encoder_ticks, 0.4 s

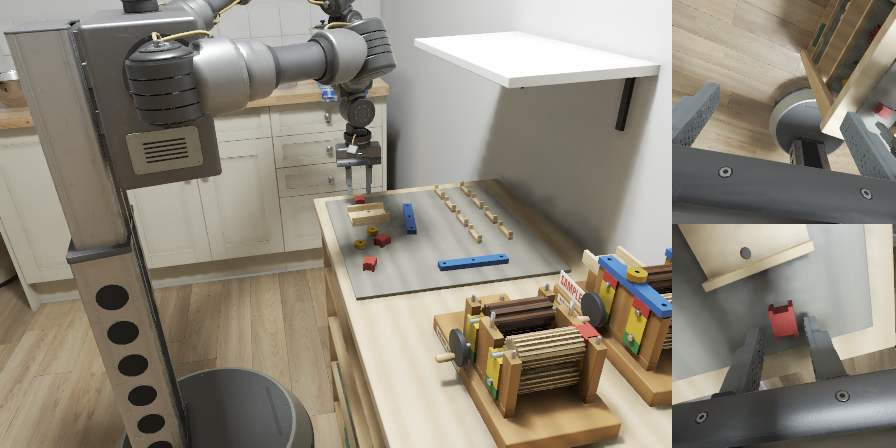R joints 92 -15 -115 73 -66 9 105, 489 76 51, 0 0 -100, -96 27 0, 37. L joints 118 34 -125 97 -70 21 149, 552 311 220, 0 0 -100, 0 -100 0, 110. Torso joints 741. Base. Camera 68 -1049 575, 27 85 -46, 95 -32 -5
3094,1879,736,2880,1301,2150,3246,37,3394,2439,628,3148,1257,2286,3743,110,741,0,0,2048

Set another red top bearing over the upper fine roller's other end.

3073,1875,724,2864,1311,2139,3237,37,3394,2439,628,3148,1257,2285,3743,110,741,0,0,2048
